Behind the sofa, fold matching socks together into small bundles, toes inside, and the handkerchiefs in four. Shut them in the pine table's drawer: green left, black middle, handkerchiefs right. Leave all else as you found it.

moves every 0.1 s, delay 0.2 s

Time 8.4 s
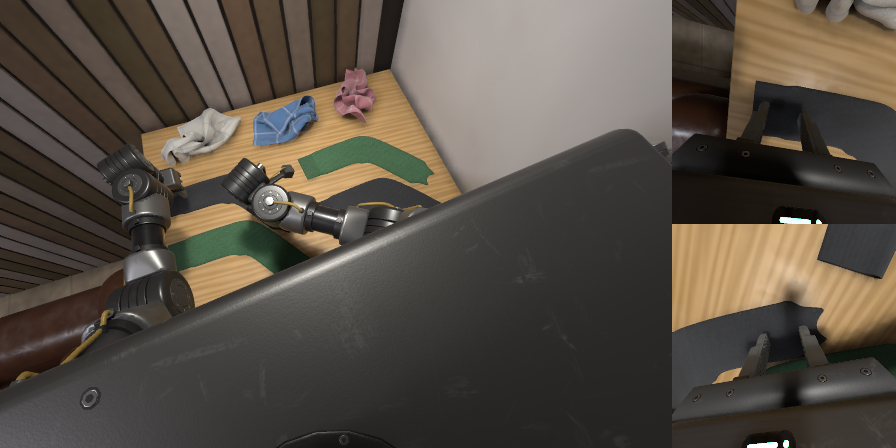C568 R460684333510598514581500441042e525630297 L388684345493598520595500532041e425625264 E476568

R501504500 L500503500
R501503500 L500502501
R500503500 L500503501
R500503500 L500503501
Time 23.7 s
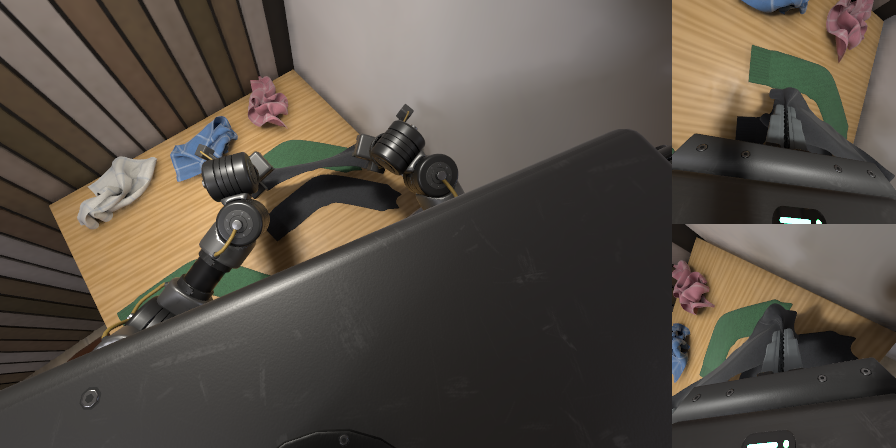C568 R520655361488583554596523486003e572639277 L451655343493586550574471561003e426631254 E476568

hold
L500499500
hold
hold
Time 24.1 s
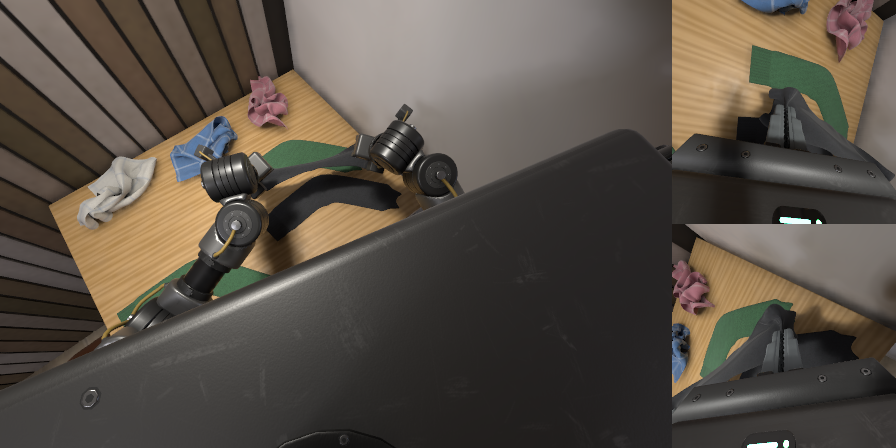C568 R520655361488584554596523486003e573639278 L451655343493586550574471560003e426631254 E476568

hold
hold
hold
hold
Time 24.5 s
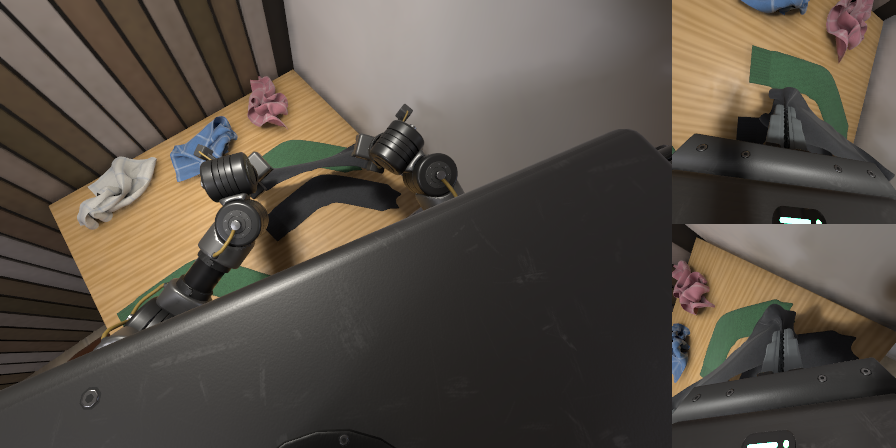C568 R520655361488583554596523486003e573639278 L451655343493586550574471560003e426631254 E476568

hold
R498500503 L502500504
R497501506 L504501508499500501500
R496503510499501501500 L507503513498500501500
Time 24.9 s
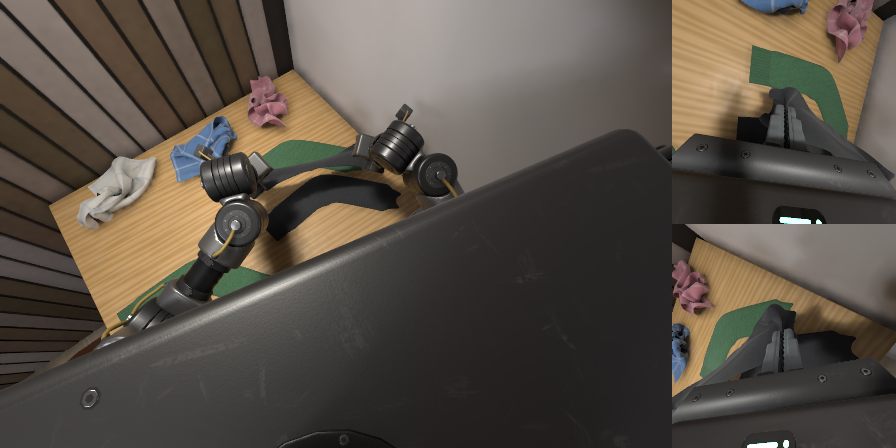C568 R520655361488583554596523486003e573639278 L451655344493586550574471560003e427631254 E476568

R495506512 L509505517497501502500
R495510511498501501500 L510510515496501501500
R497513507497500500500 L509513511495501501500
R500516499496500500500 L508516501495500500500
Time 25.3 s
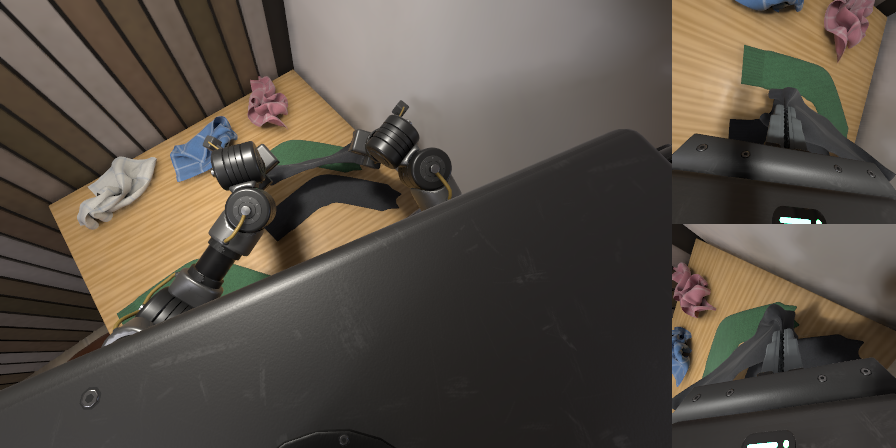C568 R518657366488584553596524485003e570639281 L455657350491588546575475561003e434629259 E476568

R502517491497500500500 L506516493495500499500
R504514489498500499500 L504514489
R504509491498500499500 L504509491498501499500
R503505495 L502505495
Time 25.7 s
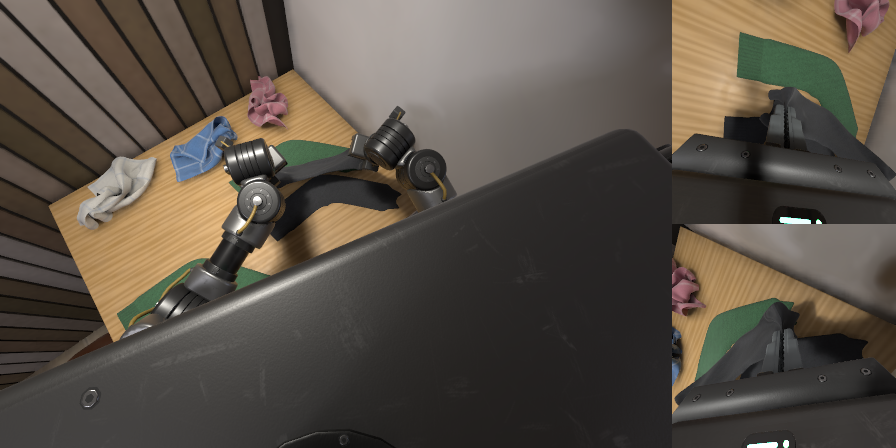C568 R519664364488586549596523484003e570639279 L457664348492591541575478563003e439630259 E476568

hold
hold
hold
hold
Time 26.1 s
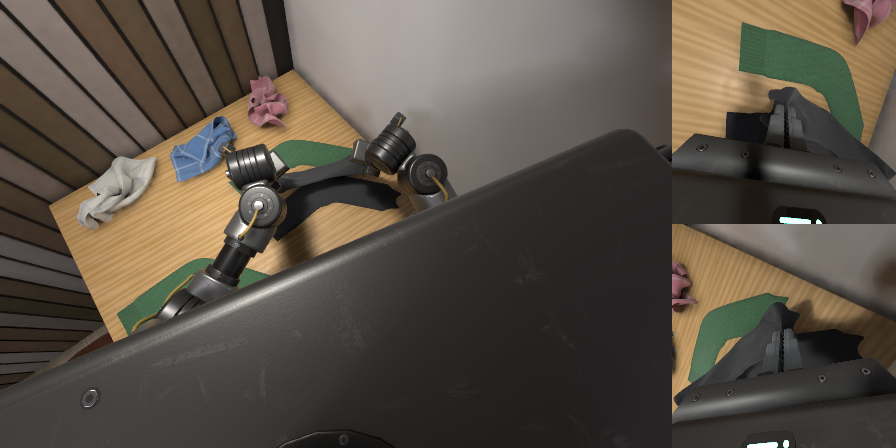C568 R520665363488587548596522483003e570639278 L458665347493591540575479562003e439630257 E476568

hold
hold
hold
hold
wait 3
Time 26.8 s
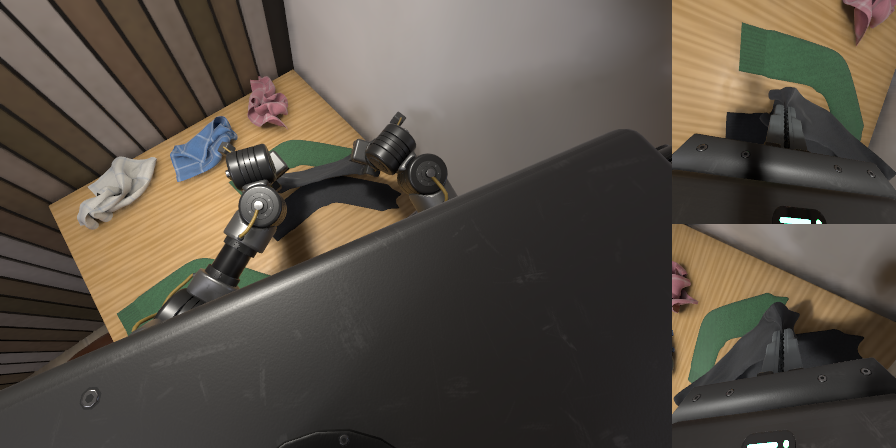C568 R520665363488587548596522483003e570639278 L458665347493591540575479562003e439630257 E476568

hold
Le494501498
Le491502496
R500500499 L500500499
R501502497 L501502497499500499500e496502496
R503506494 L503505494498499500500
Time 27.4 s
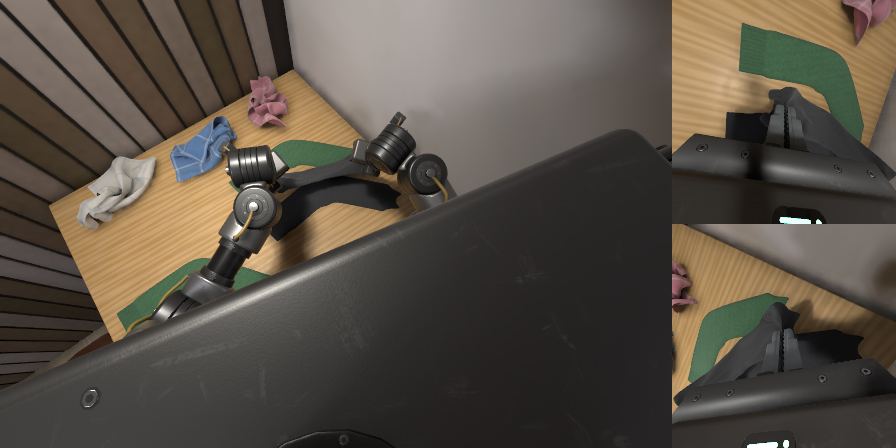C568 R520665362488587548596522483003e570639278 L458665347493591540575479562003e437631257 E476568

R504510491499500500500 L504509490497500500500
R505512488498501499500 L506512487497500500500
R506514486 L506514486497500500500
R507515486498500499500 L506515486496500500500
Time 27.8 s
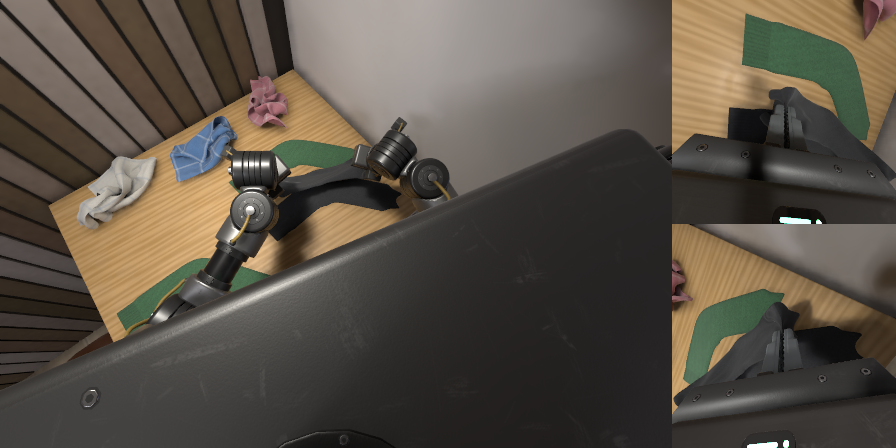C568 R521668359489588547596521483003e575639276 L459668344493593537575481563003e436632254 E476568

R506516486497500499500 L506516486496500500500
R505516485496500499500 L506515486496500500500
R505515486496500498500 L505515487496500500500
R505516487496500499500 L505516487495500500500
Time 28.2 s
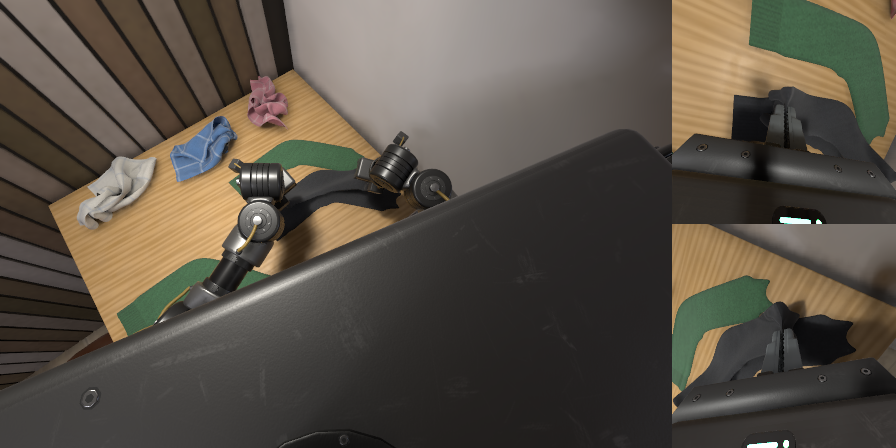C568 R524675353490590543597519482003e580637274 L462675337492595531575485565003e437633252 E476568

R505516487496501499500 L505517487494500500500
R505516488496501499500 L505516488494500500500
R504514490497500498500 L504514490494500500500
R503511493497500498500 L503510492495500500500
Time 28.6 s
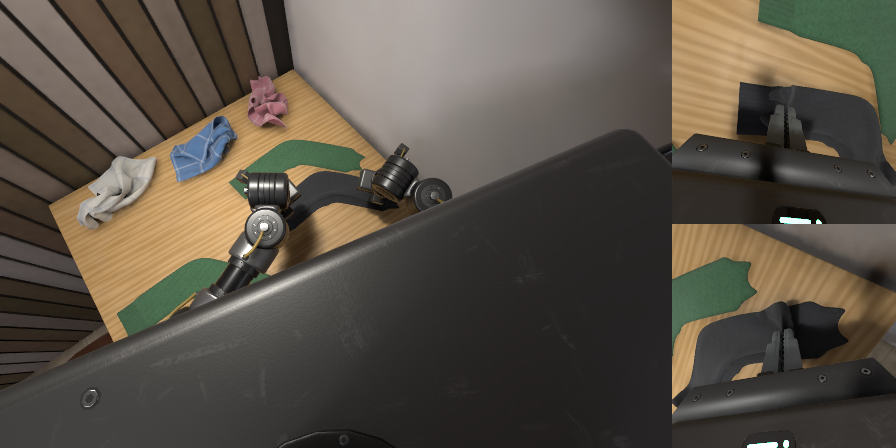C568 R525681348492592538597517480003e581638270 L464681333492597525575489566003e439634250 E476568

R502506496 L502506495
hold
hold
hold
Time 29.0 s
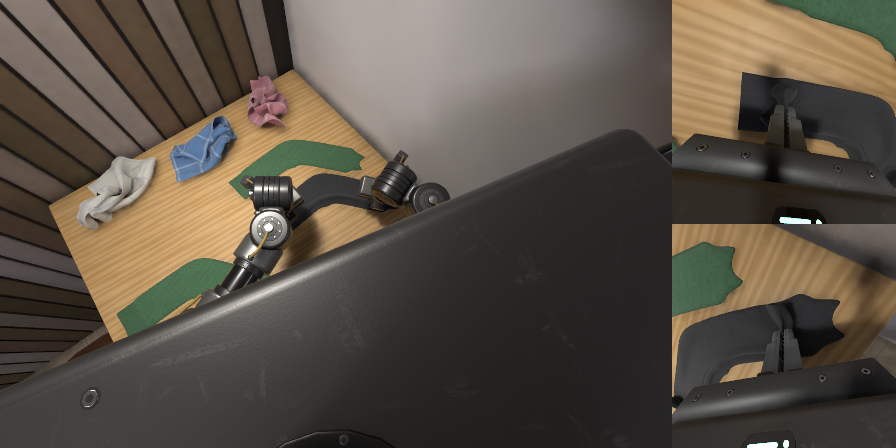C568 R526684346494593536597514480003e582637270 L465684331492598520575492566003e441634249 E476568

hold
R500502501498500499500 L499501501499499501500
R500503501496500497500 L499503501498499502500
R500503500494501495500 L499503501498500502500
R501502500494501495510 L499502501498500502510
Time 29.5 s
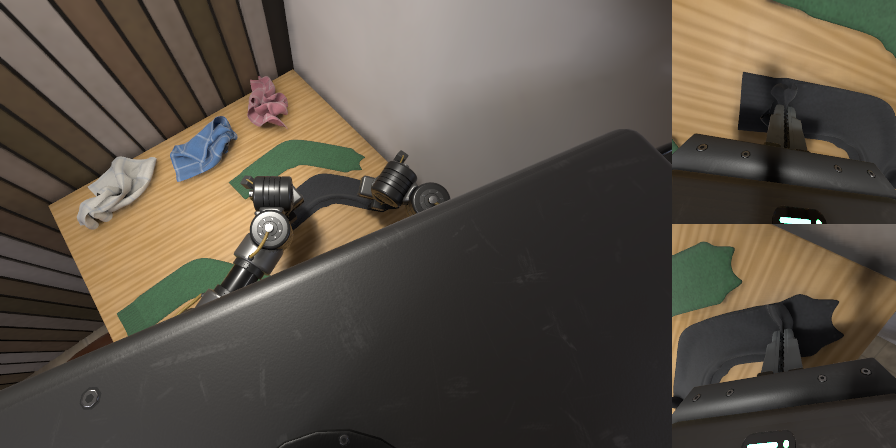C568 R526684347494594534597513480003e578638269 L464684331491598520574493567003e441633251 E476568

R502502500494501496509 L498501500498500503509
R504502500495501496519 L497501498498500503517
R506502499496500496500 L496501496
R506501499497500497520 L496500496499499501520
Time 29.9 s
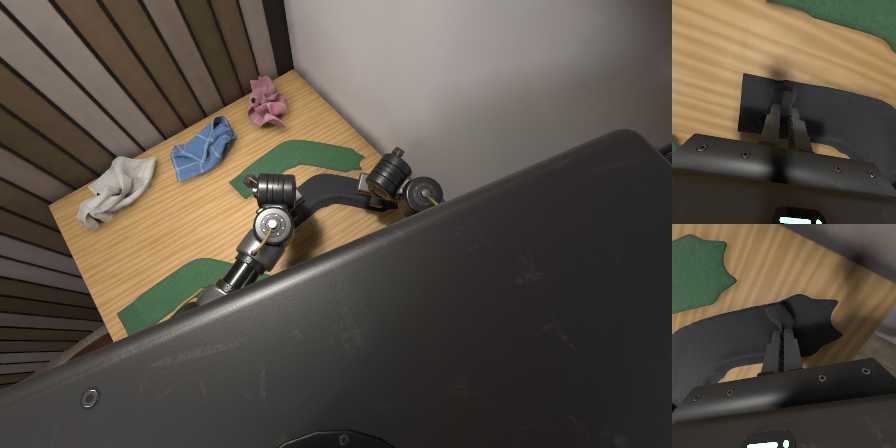C568 R527685347501597526597505478012e571640270 L464685331487598516574498567012e440633253 E476568

R506500498497500498500 L495500496
R506500498498500499510 L495500496500500500510
R506500499499501499500 L495500496
R505500499 L496500496
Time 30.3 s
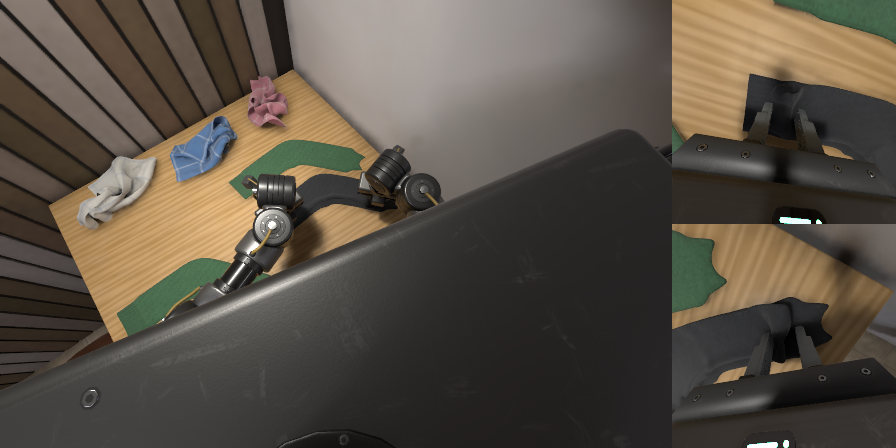C568 R529685346504597523598501478039e569640269 L462685330486598516574499568039e438633252 E476568

R504500499 L497500498
hold
hold
hold
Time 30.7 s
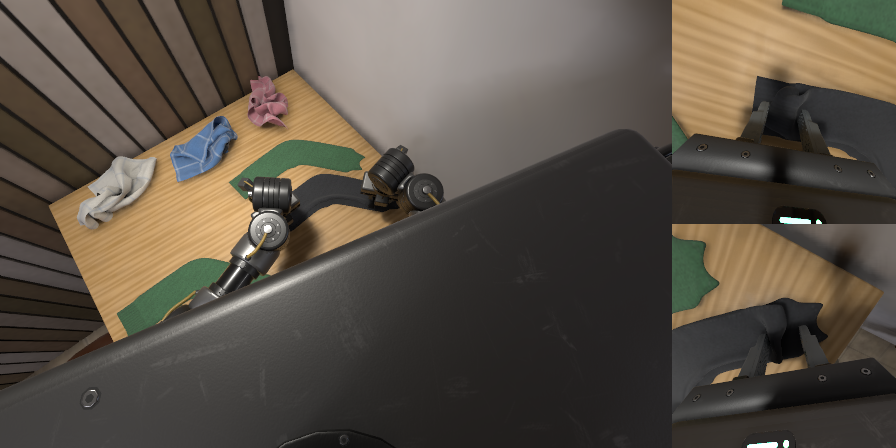C568 R531685346504597522597501477042e569640269 L461685328487598516574499567042e437633251 E476568

R500501500
R500502500
R501503501
R501503501
hold
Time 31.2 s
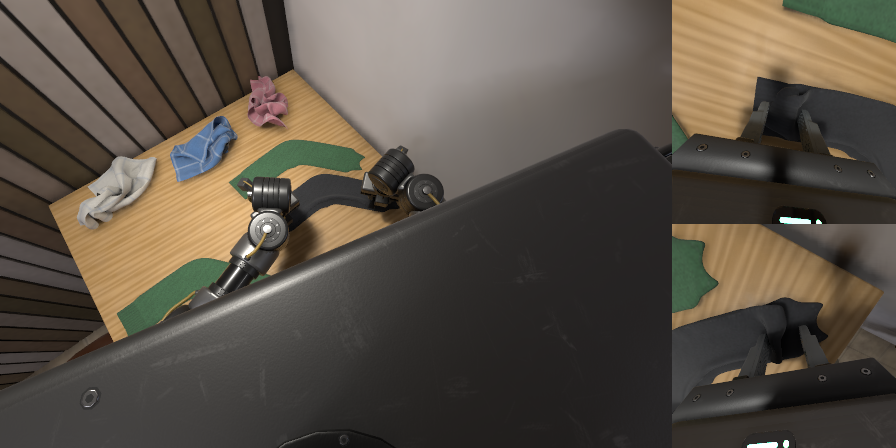C568 R531685346504597522597501477042e570640269 L461685328487598516574499567042e437633251 E476568

hold
R501503500500500499494
hold
hold
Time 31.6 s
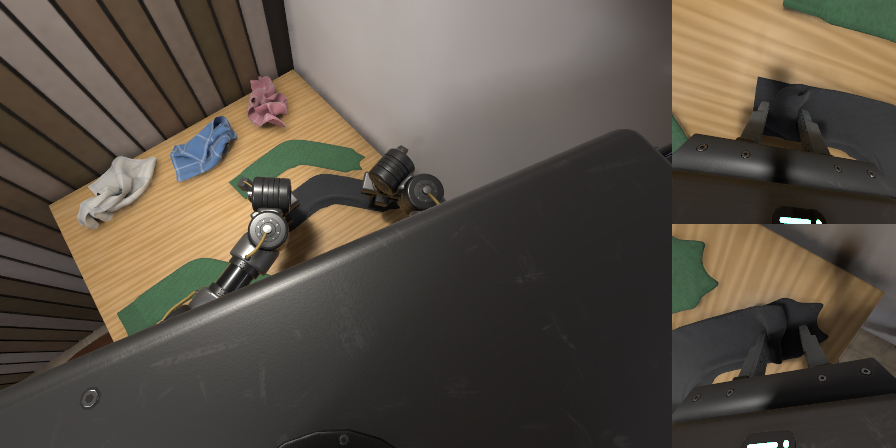C568 R531685346504597522597501478040e570640269 L461685329487598516574499567042e437633251 E476568

R501503500
R501503500499500499493
hold
hold
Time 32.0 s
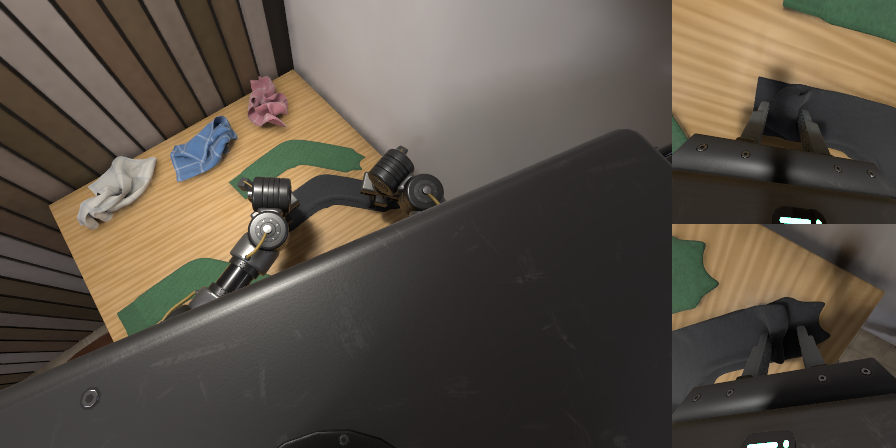C568 R531685346504597522597501477030e570640270 L461685329487598516574499567042e437633251 E476568

hold
R501503500500500500494
hold
hold
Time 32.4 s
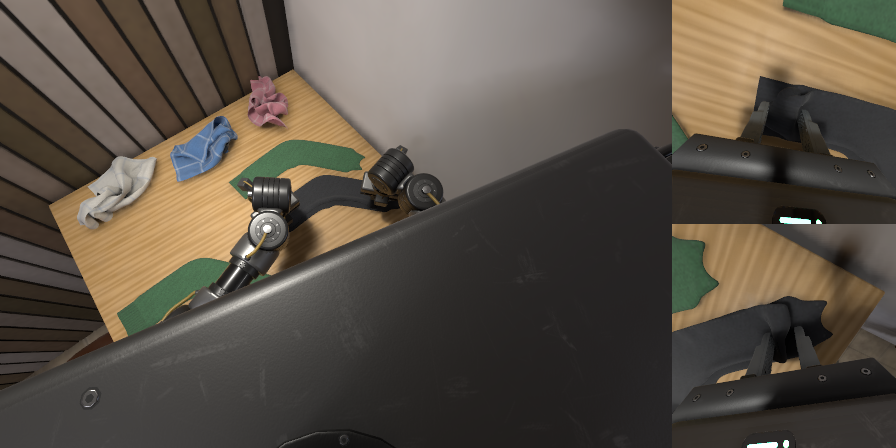C568 R531685346504597522597501477024e570640269 L461685329487598516574499567042e437633251 E476568

hold
R502504500500500499490
R502504500500500499490
R502503500499500499503
hold
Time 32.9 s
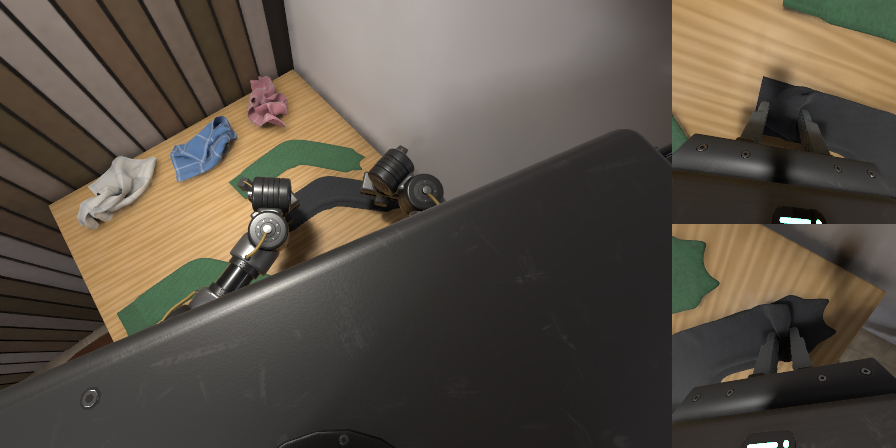C568 R531685346504597523597501477015e570640269 L461685329487598516574499567042e437633251 E476568

R501504500500499499492
L500500500
R501503500
R501503500499500500500
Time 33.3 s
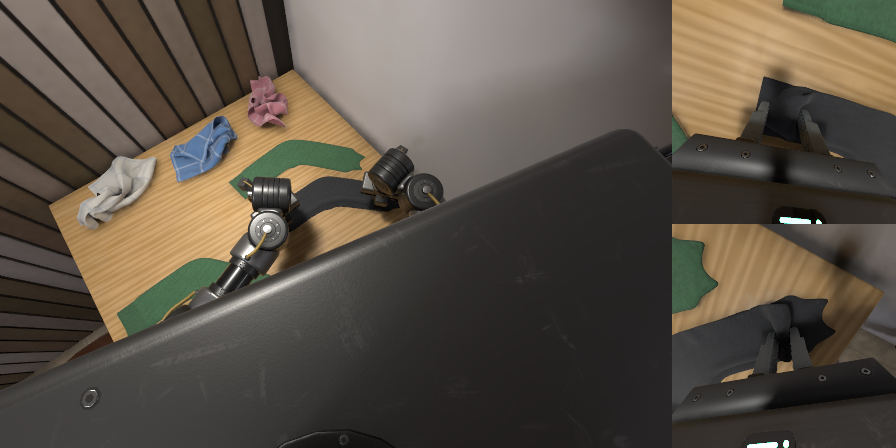C568 R531685346505597523598501478017e570640270 L461685329487598516574499567042e437633251 E476568

hold
hold
R502504500500500499497
hold
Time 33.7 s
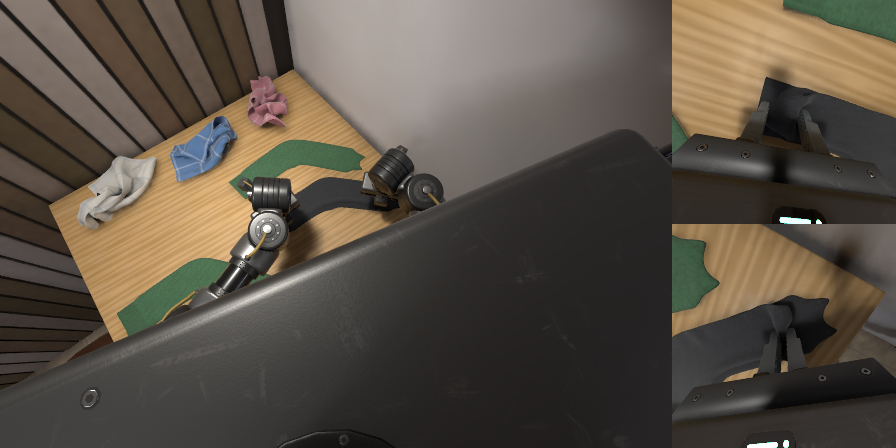C568 R531685346504597522598501478009e569640269 L461685328487598516574499567042e437633251 E476568

R502503500500500499503
hold
R501504500499500500495
hold
